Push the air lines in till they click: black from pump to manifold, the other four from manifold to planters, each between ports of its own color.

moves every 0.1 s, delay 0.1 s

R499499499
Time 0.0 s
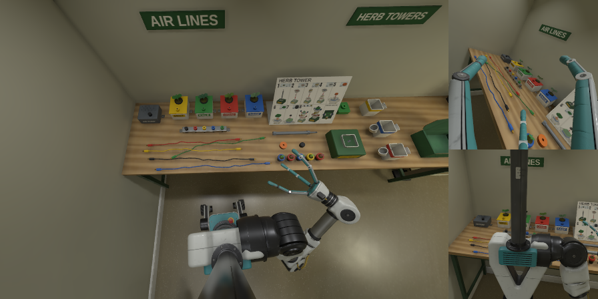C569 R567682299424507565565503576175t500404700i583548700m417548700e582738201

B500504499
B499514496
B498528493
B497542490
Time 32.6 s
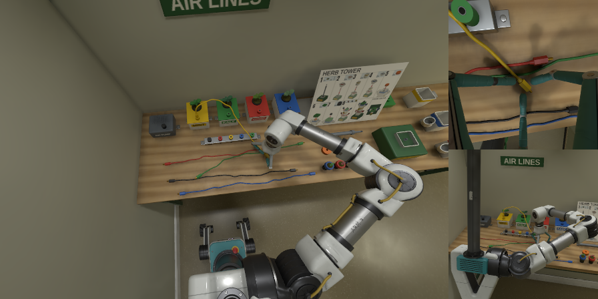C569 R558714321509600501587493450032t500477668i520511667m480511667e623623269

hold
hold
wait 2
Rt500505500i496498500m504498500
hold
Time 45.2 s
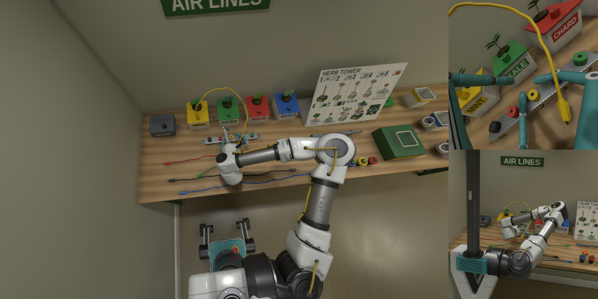C569 R511700354501542591538584460034t500475667i523515669m484508666e585620293

Rt500501500i498498499m492507502
Rm492507503
R498502496
R498502493i499499500
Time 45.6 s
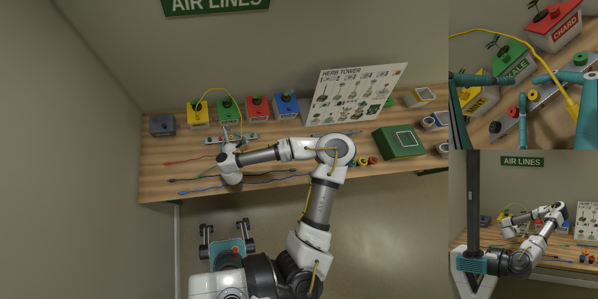C569 R511699354501542591538584460032t500476667i520513668m482509666e585620293

R499501491501499498500t500501501m493508504
R499500491i499498500
R500499493
Rm498503501
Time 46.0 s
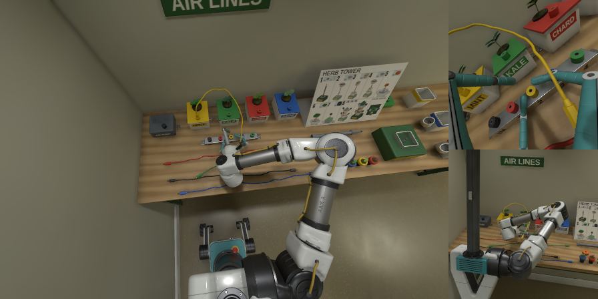C569 R511700352501542591539583460036t500477668i519512668m477515669e585620293

R499497497m500501500
Rm503496498
Rm505495498
Rm504496498
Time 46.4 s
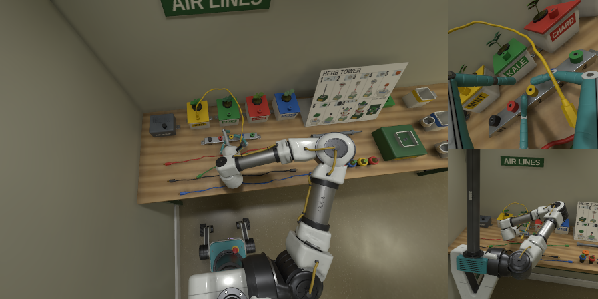C569 R511699351501542591539583461036t500477668i519511668m476516670e584620293

hold
hold
hold
R500499499
hold
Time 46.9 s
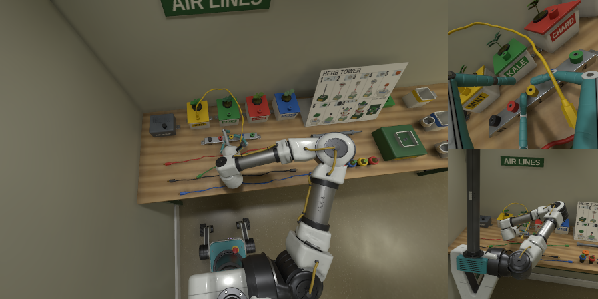C569 R511699351501542591539583461032t500477668i519511668m480512668e584620293

hold
R502499496499500500500
R504498494498500500500
R507497489497500500500
R511497484495500500500
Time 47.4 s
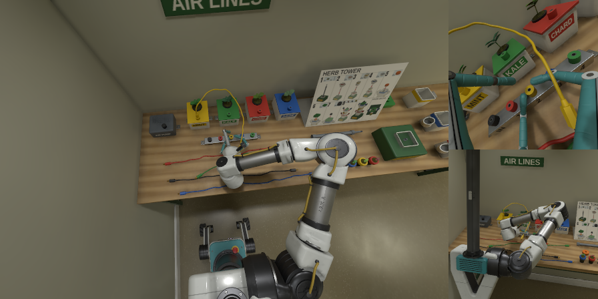C569 R512699350501542591539583461032t500477668i519511668m480512668e586620293

R516497479493500500500e522491488
R522497476491500500500e530491484
R526499474488500500500e537493480
R530501474486500500500e544496476
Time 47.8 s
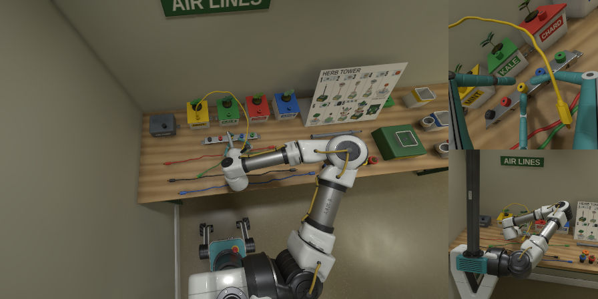C569 R516699346501548588539581456032t500477668i519511668m480512668e592617289

R533502474485500500500e548495472
R534501473484500500500e549498468
R534501473484500500500
R533502474484500500500
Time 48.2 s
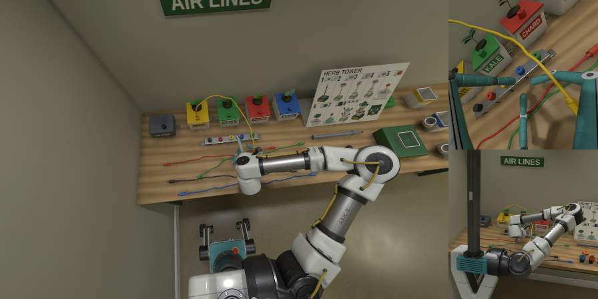C569 R528700334501562578539572442032t500477668i519511668m480512668e606614279

R533502474484500500500
R532501475485500500500
R530500474486500500500
R529500475486500500500e534512465
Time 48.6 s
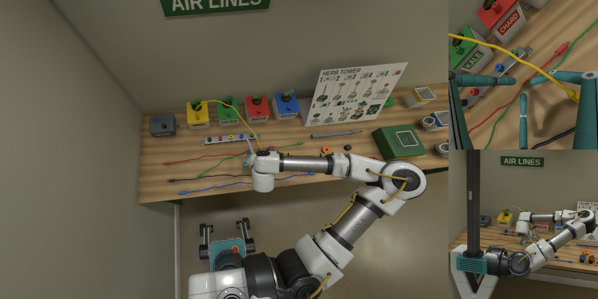C569 R539703326501575566539560430032t500477668i519511668m480512668e621617269

R529500475486500500500
R529500476487500500500
R527500477488500500500e527524469
R523500480489501500500e525527474
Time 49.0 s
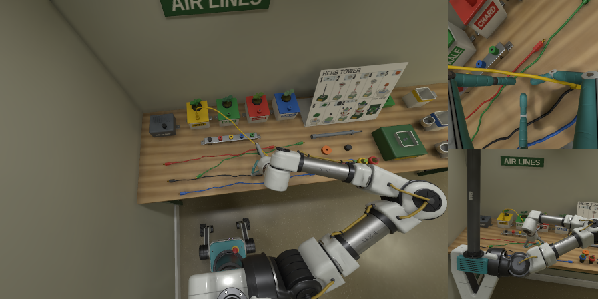C569 R549704317500585553539549422032t500477668i519511668m480512668e632621257

R517500484491500500500
R512499489494500500500
R507499492
R503499496
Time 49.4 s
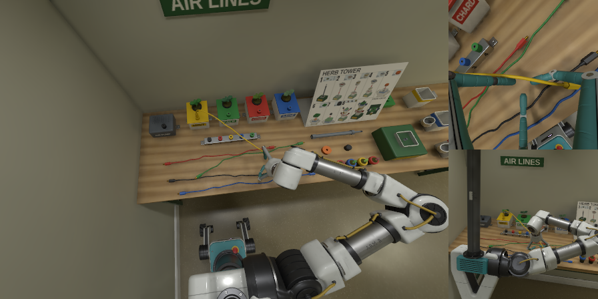C569 R555704311500590544539540417032t500477668i519511668m480512668e638628250

R500499498
hold
hold
hold
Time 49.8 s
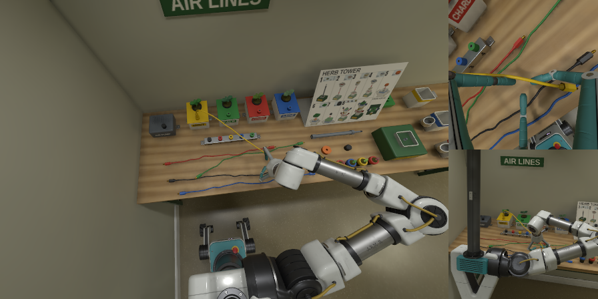C569 R556704310500590543539539417032t500477668i519511668m480512668e639629249

R498499500498498499500
R497500501497495498500
R495502503495490497500
R493503505493486496500
